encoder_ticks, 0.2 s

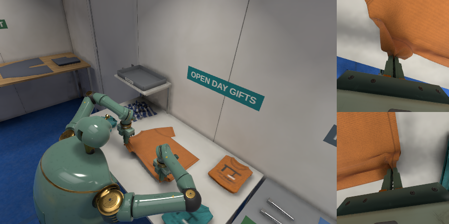R joints 115 42 -93 120 -118 109 41, 463 -152 45, -4 -1 -100, 4 -100 0, 4. L joints -44 135 78 126 148 -104 -59, 419 165 119, -7 0 -100, 19 -98 -1, 3. Torso joints 155. Base. Camera -9 -687 997, 56 61 -56, 76 -65 5
3352,2521,990,3413,704,3285,2514,4,1550,3585,2938,3478,3730,862,1381,3,155,0,0,2048

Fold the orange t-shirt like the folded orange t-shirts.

3364,2507,990,3363,732,3301,2470,1,1563,3599,2942,3420,3762,824,1348,2,155,0,0,2048
